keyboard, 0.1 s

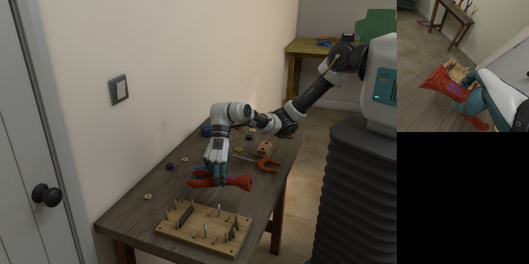R 55 635 925, 2 100 -6, -27 -5 -96, 38, tips 16 20 124, 23 71 125, 6 74 125, -10 42 56, -22 42 51. Base. Camera 755, -2 44 90, 100 4 0

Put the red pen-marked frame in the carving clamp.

> a12 s19 e2 x15
